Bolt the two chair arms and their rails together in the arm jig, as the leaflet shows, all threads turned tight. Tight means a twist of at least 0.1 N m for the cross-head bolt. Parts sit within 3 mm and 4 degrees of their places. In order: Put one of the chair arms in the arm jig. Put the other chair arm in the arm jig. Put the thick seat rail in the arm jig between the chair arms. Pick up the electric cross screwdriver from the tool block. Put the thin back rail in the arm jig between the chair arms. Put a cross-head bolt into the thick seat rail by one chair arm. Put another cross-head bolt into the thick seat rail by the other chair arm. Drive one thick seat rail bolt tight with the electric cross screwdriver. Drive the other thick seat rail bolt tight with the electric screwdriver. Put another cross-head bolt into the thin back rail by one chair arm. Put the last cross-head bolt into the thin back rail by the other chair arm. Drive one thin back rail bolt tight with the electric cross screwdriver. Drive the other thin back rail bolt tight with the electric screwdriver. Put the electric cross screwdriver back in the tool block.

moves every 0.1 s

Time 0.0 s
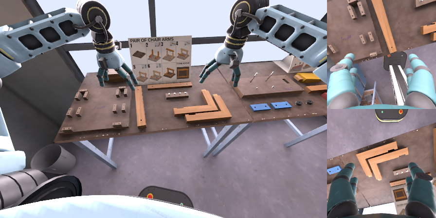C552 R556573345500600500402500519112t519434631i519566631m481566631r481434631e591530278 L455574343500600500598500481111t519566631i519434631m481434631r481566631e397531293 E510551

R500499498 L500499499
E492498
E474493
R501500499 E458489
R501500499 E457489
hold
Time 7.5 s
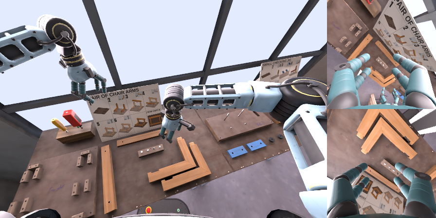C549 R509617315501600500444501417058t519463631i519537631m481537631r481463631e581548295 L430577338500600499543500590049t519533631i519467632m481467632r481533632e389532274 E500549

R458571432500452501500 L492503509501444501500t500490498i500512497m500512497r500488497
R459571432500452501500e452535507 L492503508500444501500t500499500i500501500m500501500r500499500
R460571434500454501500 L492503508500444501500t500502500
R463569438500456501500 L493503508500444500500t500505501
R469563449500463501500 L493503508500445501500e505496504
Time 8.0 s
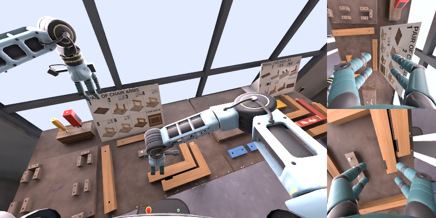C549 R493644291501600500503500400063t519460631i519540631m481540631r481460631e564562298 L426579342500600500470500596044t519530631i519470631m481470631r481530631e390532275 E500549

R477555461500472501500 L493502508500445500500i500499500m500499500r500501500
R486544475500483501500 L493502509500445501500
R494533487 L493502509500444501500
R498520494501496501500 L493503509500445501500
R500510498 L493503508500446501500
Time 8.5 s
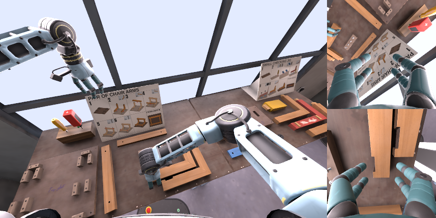C549 R487661281500600500528500404064t519460631i519540631m481540631r481460631e553571296 L423580346500600499411500545046t519531631i519469631m481469631r481531631e391531277 E500549

L493503507501452500500
L494502505501458500500
L496501503501469500500
R501500499 L498501502500478500500
L499500501500487500500
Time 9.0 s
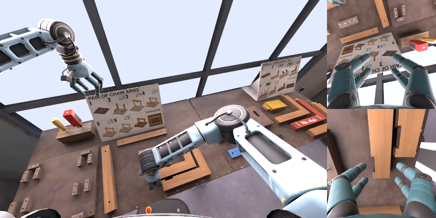C549 R487662281500600500528500404064t519460631i519540631m481540631r481460631e553572295 L421581349500600500400500499046t519531631i519469631m481469631r481531631e392531277 E500549

hold
hold
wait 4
L502499498
R502499498 L503498497
hold
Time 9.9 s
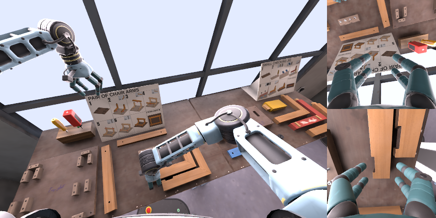C549 R487662281500600500528500404064t519460631i519540631m481540631r481460631e553572295 L421581349500600500400500495046t519531631i519469631m481469631r481531631e392531277 E500549

hold
hold
hold
R500508500t500505500i500496500m500496500r500504500
R500516501499500500500
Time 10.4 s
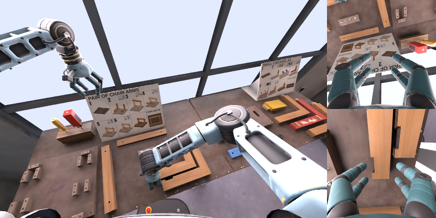C549 R487663281500600500528500404060t519462631i519539631m481539631r481461631e553572295 L421581348500600500400500495046t519531631i519469631m481469631r481531631e392531277 E500549

R500521501t500505500i500495500m500495500r500505500
R501519500t500505500i500495500m500495500r500505500
R501513499t500505500i500495500m500495500r500505500
Rt500505500i500495500m500495500r500505500
Rt500505500i500495500m500495500r500505500
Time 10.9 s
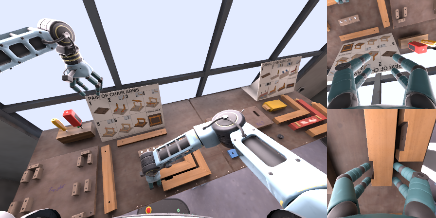C549 R487669281500600499528499404046t519470631i519532631m481532631r481468631e552576294 L421581348500600500400500495046t519531631i519469631m481469631r481531631e392531277 E500549

Rt500505500i500495500m500495500r500505500
Rt500505500i500495500m500495500r500505500
Rt500505500i500494500m500494500r500502500
R501496500t500506500i500499500m500499500r500501500
R501490500t500505500
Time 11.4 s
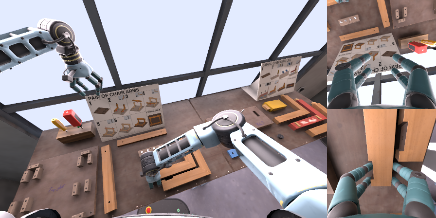C549 R487668281500600500528500404036t519477631i519529632m481529632r481470632e552576294 L421581348500600500400500495046t519531631i519469631m481469631r481531631e392531277 E500549

R501480500t500501499i500497499m500497499r500503499
R501471499t500513495i500476492m500476492r500523493
R501464499t500525488i500458480m500458480r500540481e505478508
R501461498t500533482i500450469m500450469r500550470
R501466499t500532483
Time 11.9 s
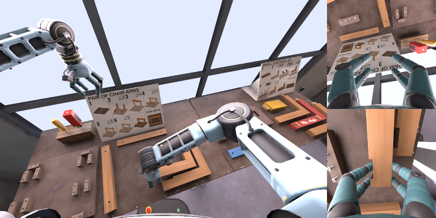C549 R487657281499600499528500404031t519479630i519526631m481526630r481472631e554570296 L421581348500600500400500495046t519531631i519469631m481469631r481531631e392531277 E500549

R501473499m500452471
R501482499
R501490499
hold
hold
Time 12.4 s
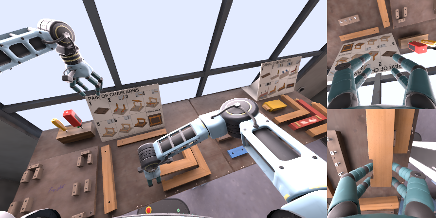C549 R487652281499600499528499404031t519479630i519526631m481526630r481472631e556566297 L421581348500600500400500495046t519531631i519469631m481469631r481531631e392531277 E500549

hold
R500506499503500496500
R500514499505501493500
R499523498507501489500
R498528497507501487500
R498530498507500489500
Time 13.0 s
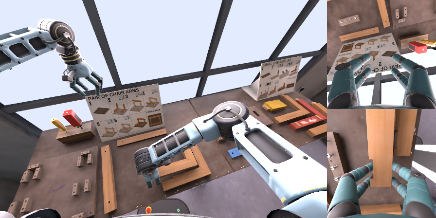C549 R486658281507600503527501404031t519479630i519526631m481526630r481472631e549569296 L421581348500600500400500495046t519531631i519469631m481469631r481531631e392531277 E500549

R499529498505500492500
R500526499
R502522499502500497500
R501514499
hold
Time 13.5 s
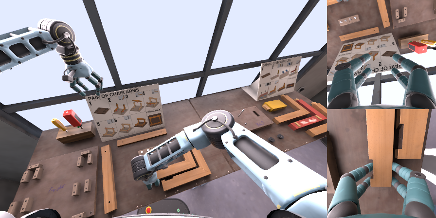C549 R486668281513599507528503404031t519479630i519526631m481526630r481472631e543575292 L421581348500600500400500495046t519531631i519469631m481469631r481531631e392531277 E500549

hold
hold
hold
hold
Rt500524489i500461480m500461481r500540481
Rt500509497i500485496m500485496r500515496
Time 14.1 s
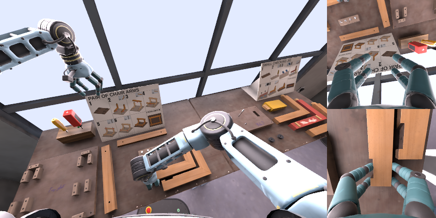C549 R486669281515599507528503404032t519479630i519526631m481526631r481472631e542575292 L421581348500600500400500495046t519531631i519469631m481469631r481531631e392531277 E500549

R501499499t500499500i500501500m500501500r500499500
R501498499t500497500i500503500m500503500r500497500
R501492499t500496500i500505500m500505500r500495500
R501486499500500501500t500482500i500515500m500515500r500486500 L501499499
R501480499499500502500i500513500
R502478500498500504500t500488500i500508500m500508500r500494500
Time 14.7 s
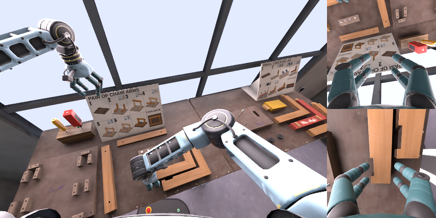C549 R486665281514599507528503404059t519463631i519538632m481538631r481460631e544573293 L421581349500600500400500495046t519531631i519469631m481469631r481531631e392531277 E500549

R503482500496500508500
R503488500494500512500r500502500
R503496500494500511500
R502502500496500508500
R502503499498500505500
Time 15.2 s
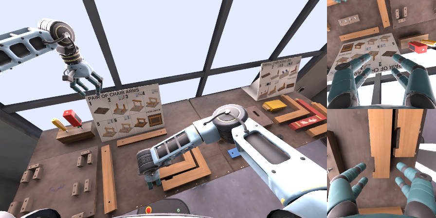C549 R487661281503600502527501404065t519460631i519540631m481541631r481459631e552571295 L421581349500600500400500495046t519531631i519469631m481469631r481531631e392531277 E500549

R501503499
hold
hold
hold
R501508500499500500500t500506501i500496500m500495500r500505500
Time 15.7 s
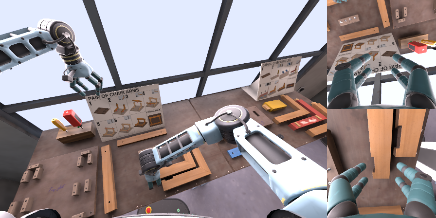C549 R487662281500600501527501404064t519460631i519540631m481541631r481460631e553572295 L421581349500600500400500495046t519531631i519469631m481469631r481531631e392531277 E500549

R501516501
R501520500t500505500i500496500m500495500r500505500
R501519500t500505500i500495500m500495500r500505500
R501513499t500505500i500495500m500495500r500505500
Rt500505500i500495500m500495500r500505500
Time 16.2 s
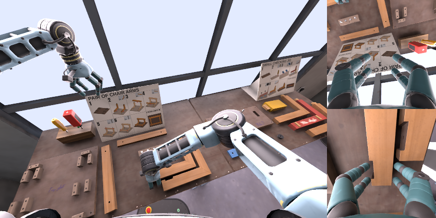C549 R487668281500600499527499404051t519468631i519535631m481534631r481466631e552575294 L421581349500600500400500495046t519531631i519469631m481469631r481531631e392531277 E500549

Rt500505500i500495500m500495500r500505500
Rt500505500i500495500m500495500r500505500
Rt500505500i500494500m500495500r500505500
Rt500505500i500494500m500495500r500502500
R501496499t500505500i500499500m500501500r500500499
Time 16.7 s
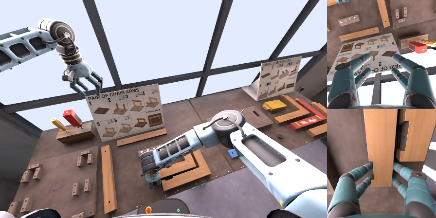C549 R487669281500600500527500404037t519475631i519529632m481529631r481470631e552576294 L421581349500600500400500495046t519531631i519469631m481469631r481531631e392531277 E500549

R501490499t500505500m500501500
R501480500t500501499i500497499m500498499r500503499e502486506
R501471499t500513495i500476492m500477493r500522494 Le502497501
R501464499t500525488i500458480m500459481r500540483
R501461499t500532483i500450469m500451471r500549472
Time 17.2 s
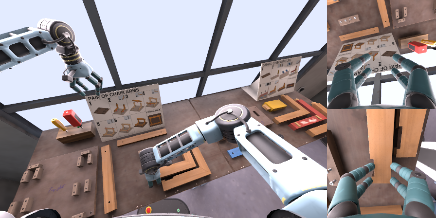C549 R487660281499600500527500404031t519479630i519527631m481526630r481472631e553571295 L421581348500600500400500495046t519531631i519469631m481469631r481531631e392531277 E500549

R501466499r500549471
R501473499t500525486i500454470m500454472
Rt500525486i500462477m500453471
R501491499
hold
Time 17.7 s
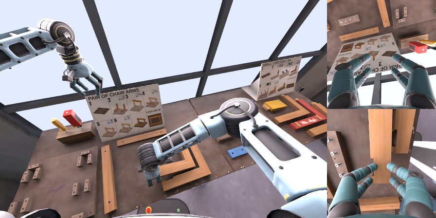C549 R487652281499600499527499404018t518485628i519519630m481526630r481472631e555566297 L421581348500600500400500495046t519531631i519469631m481469631r481531631e392530277 E500549

R501497499501500498500
hold
hold
hold
R500503499502500496500
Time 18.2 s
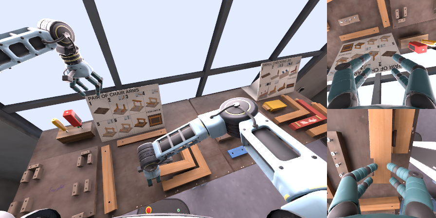C549 R487652281500600499527499404019t518484628i519519630m481526630r481472631e555566297 L421581348500600500400500495046t519531631i519469631m481469631r481531631e392530277 E500549

R499508498503500493500
R498514497505500490500
R497518497506501488500
R496521497506500488500
R497523498506500489500
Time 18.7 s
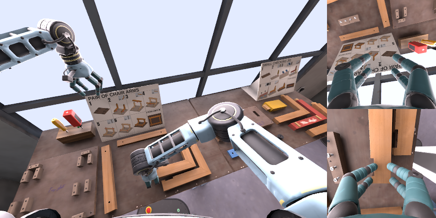C549 R486658281510599503527501404019t518484628i519519630m481526630r481472631e547569295 L421581348500600500400500495046t519531631i519469631m481469631r481531631e392530277 E500549

R498522498505500491500
R499519498
R500513498
hold
R501502499
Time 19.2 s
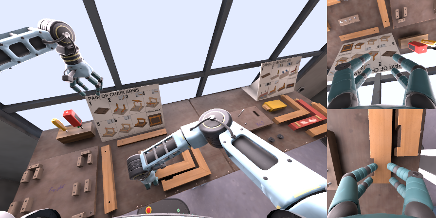C549 R485665281517598507527502404019t518484629i519519630m481526630r481472631e541573293 L421581348500600500400500495046t519531631i519469631m481469631r481531631e392530277 E500549

hold
hold
R501499499500500500500t500520489i500469484m500462481r500539481
Rt500507497i500489496m500486496r500515496
R501498499t500499500i500501500m500501500r500499500
R501497499t500497500i500503500m500503500r500497500
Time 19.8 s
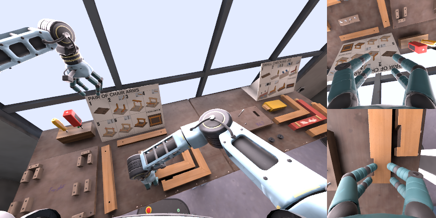C549 R485665281517598506527502404020t518484628i519520630m481528630r481470631e541573293 L421581349500600500400500495046t519531631i519469631m481469631r481531631e392530277 E500549

R501491499t500495500i500506500m500505500r500496500
R501486499t500479502i500519501m500517500r500484500
R501482499500500501500t500480502m500514500r500487500
R501483500499500504500t500484502i500514501m500507501r500493500
R502489500496500509500m500501500r500501500
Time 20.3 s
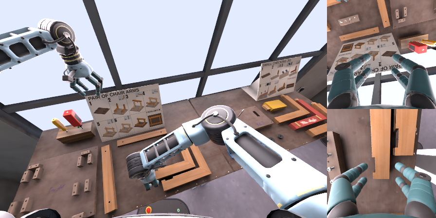C549 R485660281516598507527502404057t518463631i519537631m481541631r481458631e542571294 L421581349500600500400500495046t519531631i519469631m481469631r481531631e392530277 E500549

R502497500494500514500t500497500r500502500
R502505500494500514500
R502510499496500511500t500499500
R502509499
hold
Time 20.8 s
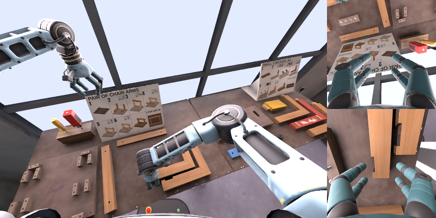C549 R485662281501600501527500404063t518460631i519539631m481540631r481459631e551571295 L421581349500600500400500495046t519531631i519469631m481469631r481531631e392530277 E500549

hold
R501500499500500501500
hold
hold
R501508500t500505500i500495500m500495500r500505500
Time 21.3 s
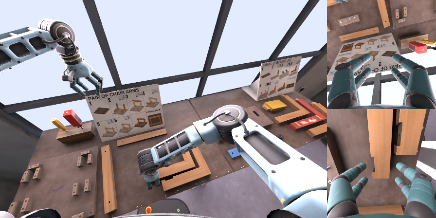C549 R485662281500600501527501404063t518460631i519539631m481540631r481459631e552572295 L421581349500600500400500495046t519531631i519469631m481469631r481531631e392530277 E500549

R501516501499500500500
R501521500t500505500i500495500m500495500r500505500
R501519500t500505500i500495500m500495500r500505500
R501513499500500501500t500505500i500495500m500495500r500505500
Rt500505500i500495500m500495500r500505500
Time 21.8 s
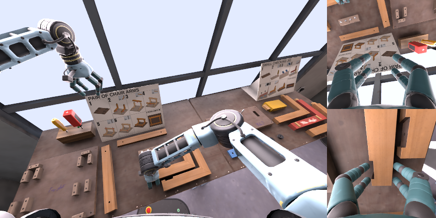C549 R485668281500600499527499404049t518468631i519533631m481534631r481466631e551575294 L421581349500600500400500495046t519531631i519469631m481469631r481531631e392530277 E500549

Rt500505500i500495500m500495500r500505500
R501501499t500505500i500495500m500495500r500505500
Rt500505500i500495500m500495500r500505500
R501499499t500505500i500500499m500499500r500505500
R501496499t500505500i500501500m500501500r500500499
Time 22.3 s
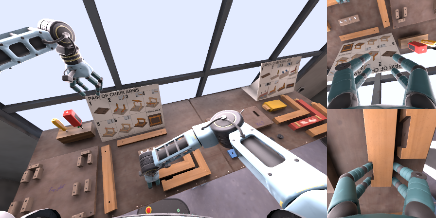C549 R485669282499600500527500404038t518476631i519529631m481529631r481471631e551576294 L421581349500600500400500495046t519531631i519469631m481469631r481531631e392530277 E500549

R501490499t500505500r500500499
R501480499t500505500
R501471499t500506498i500490498m500490498r500510498
R501464500t500518492i500469489m500469489r500529490
R501462499t500527486i500457479m500457479r500542480
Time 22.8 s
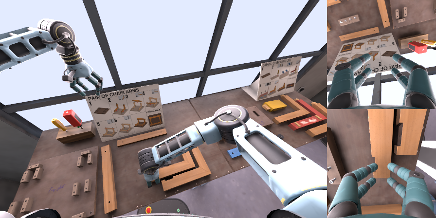C549 R485662281499600500527500404020t518485629i519521629m481521629r481480629e553572295 L421581348500600500400500495046t519531631i519469631m481469631r481531631e392530277 E500549

R501467500t500523488i500464480m500464481r500536481e504480507
R501475499t500492506i500509507m500510507r500490507
R501485499t500492507i500509508m500509508r500491508
Rt500494506i500507507m500507507r500493507
Rt500500502i500501503m500502503r500499503
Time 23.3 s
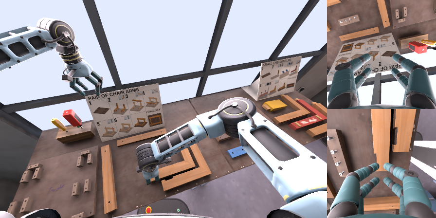C549 R485652281499600500527500404009t518488631i519513631m481513631r481487631e554566297 L421581349500600500400500495046t519531631i519469631m481469631r481531631e392530277 E500549

Rt500504500i500497501m500497501r500503501
R501499499t500505500i500495500m500496500r500505500
Rt500505500i500495500m500495500r500505500
R501501499t500489500i500510500m500510500r500490500
R501506499t500475500i500524500m500523500r500477500
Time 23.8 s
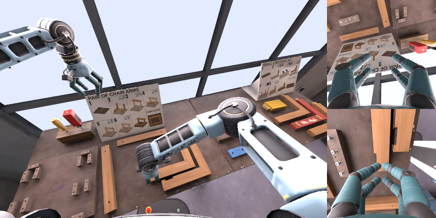C549 R485652281499600500527500404009t518487631i519513631m481513631r481487631e554566297 L421581349500600500400500495046t519531631i519469631m481469631r481531631e392530277 E500549

R501513498t500469500i500531500m500530500r500470500
R501521498501499500500
R501525498i500513499
R501523498
R501517499
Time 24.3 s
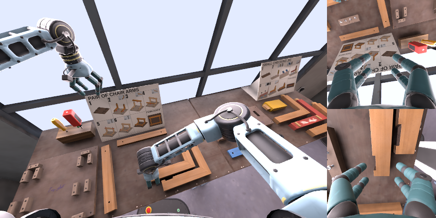C549 R485660281500600500528500404063t518461631i519539631m481539631r481461631e552570296 L421581349500600500400500495046t519531631i519469631m481469631r481531631e392530277 E500549

R501510499500500500500
Rr500499500
R501502499
hold
R501500499
hold
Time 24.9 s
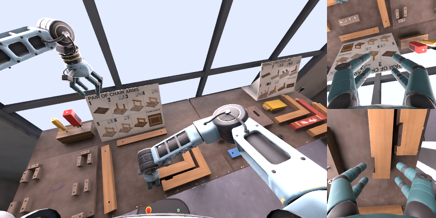C549 R485662281500600500528500404063t518460631i519540631m481540631r481460631e552571295 L421581349500600500400500495046t519531631i519469631m481469631r481531631e392530277 E500549

R501502499t500505500i500495500m500495500r500505500
R501510499
R501517499t500505500i500495500m500495500
R501520499t500505500i500495500m500495500r500505500
R501517499t500505500i500495500m500495500r500505500
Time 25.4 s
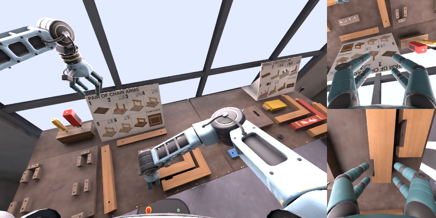C549 R485667281500600500528500404051t518467631i519534631m481534631r481466631e551574294 L421581349500600500400500495046t519531631i519469631m481469631r481531631e392530277 E500549

R501511499t500505500i500495500m500495500r500505500
Rt500505500i500495500m500495500r500505500
Rt500505500i500495500m500495500r500505500
Rt500505500i500495500m500495500r500505500
Rt500505500i500500499m500499500r500501500
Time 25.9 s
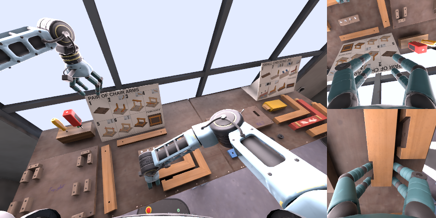C549 R485669281500600500528500404038t518475631i519529631m481529631r481471632e550575294 L421581349500600500400500495046t519531631i519469631m481469631r481531631e392530277 E500549

R501500500t500505500i500501500
R500500503t500505500
R499500506t500505500
R497500511t500509497i500484497m500483496r500516496
R496500514t500521491i500464486m500464486r500535486
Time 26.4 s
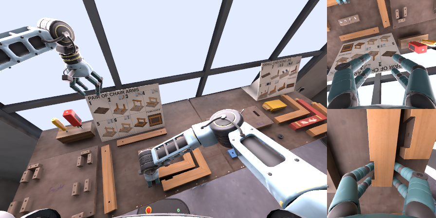C549 R485669284500600500528500404033t518481631i519530631m481529631r481472631e550575294 L421581349500600500400500495046t519531631i519469631m481469631r481531631e392530277 E500549

R496500515500501500500t500530483i500450472m500450471r500548472
R497499514t500530483i500449470m500451470r500548471
R497499512i500450470
R498499508
hold
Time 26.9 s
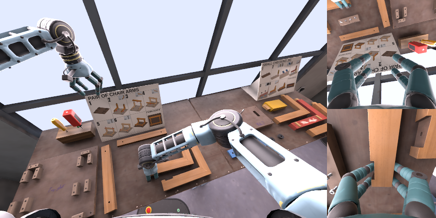C549 R483669288500600499527500404031t518482630i519529631m481527631r481473631e549575294 L421581348500600500400500495046t519531631i519469631m481469631r481531631e392530277 E500549

hold
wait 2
Rt500518492i500466487m500467487r500532487 L501499498
R501498499t500503499i500494499m500494499r500506499 L500499497
Rt500498500i500502500m500502500r500498500
R501497499t500497500i500504500m500504500r500497500
